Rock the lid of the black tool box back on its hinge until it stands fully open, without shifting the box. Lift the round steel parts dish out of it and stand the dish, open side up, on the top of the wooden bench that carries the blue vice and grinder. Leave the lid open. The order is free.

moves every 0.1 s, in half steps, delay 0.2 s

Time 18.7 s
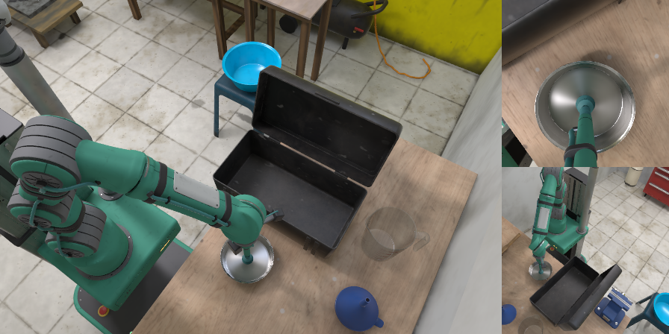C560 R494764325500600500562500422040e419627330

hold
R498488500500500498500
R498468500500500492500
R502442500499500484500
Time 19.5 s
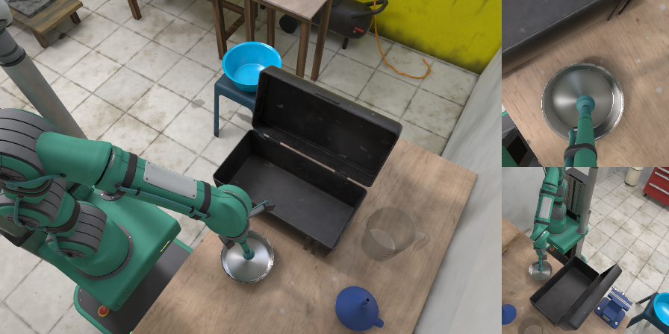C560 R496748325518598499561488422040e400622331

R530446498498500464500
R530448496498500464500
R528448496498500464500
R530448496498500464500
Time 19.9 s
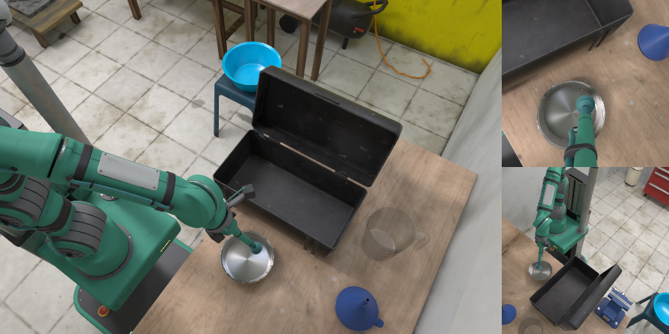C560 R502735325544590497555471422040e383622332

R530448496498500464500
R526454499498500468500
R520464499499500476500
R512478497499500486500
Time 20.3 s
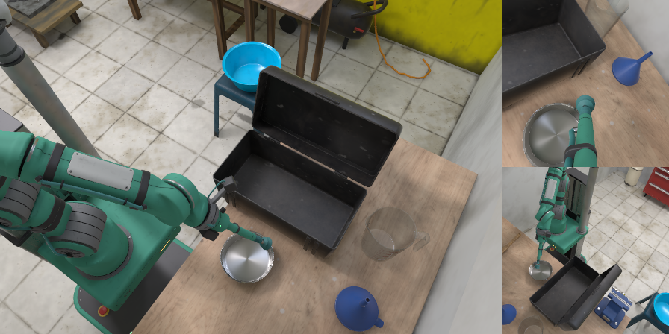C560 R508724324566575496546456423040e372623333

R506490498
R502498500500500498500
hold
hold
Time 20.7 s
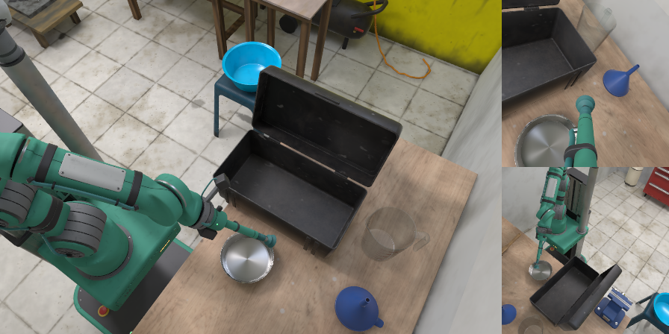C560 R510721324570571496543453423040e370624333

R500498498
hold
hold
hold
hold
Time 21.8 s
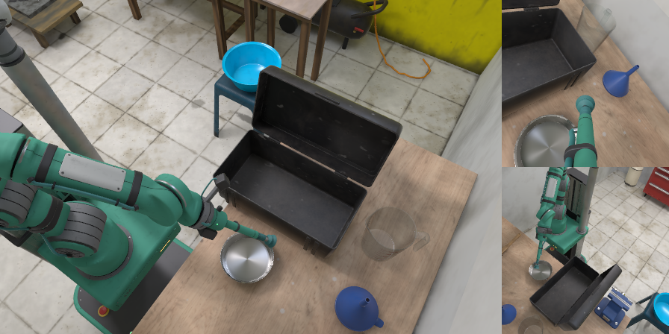C560 R510721324571571496543453423040e370624333

done
